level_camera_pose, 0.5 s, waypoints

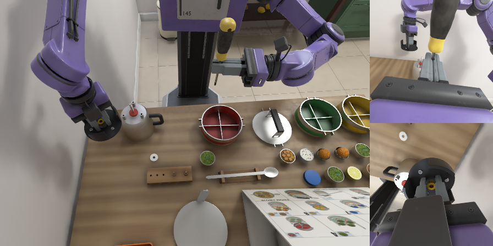R -229 480 276, 0 100 0, -82 0 -57, 20. L 87 376 388, -100 1 3, 3 0 100, 5. Base. Camera 674, 1 87 50, 100 -1 0
R443620319500600500418500443020 L522594347400501503503500600005 B500500500

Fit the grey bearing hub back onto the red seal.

R457622341501600500419501442011 L522594347400501503503500600000
